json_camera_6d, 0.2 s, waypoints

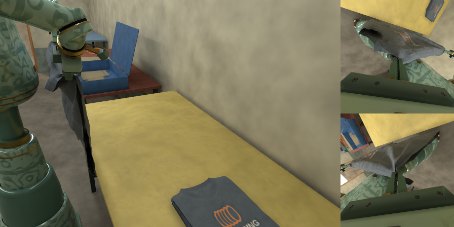R -316 -121 721, -41 43 81, 25 90 -35, 5. L -597 -375 1203, 18 96 -21, 45 -27 -85, 2. Base. Camera 726, 4 -89 -45
{"right": {"position": [-0.316, -0.121, 0.721], "rotation": [0.879, -0.058, 0.474, 0.250, 0.902, -0.353], "gripper": 0.005}, "left": {"position": [-0.597, -0.375, 1.203], "rotation": [0.874, -0.053, 0.482, 0.452, -0.272, -0.849], "gripper": 0.002}, "base": [0.000, 0.000, 0.000]}

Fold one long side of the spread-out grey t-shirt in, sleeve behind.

{"right": {"position": [-0.316, -0.121, 0.721], "rotation": [0.879, -0.058, 0.474, 0.250, 0.902, -0.353], "gripper": 0.007}, "left": {"position": [-0.598, -0.375, 1.203], "rotation": [0.874, -0.052, 0.483, 0.453, -0.272, -0.849], "gripper": 0.000}, "base": [0.000, 0.000, 0.000]}
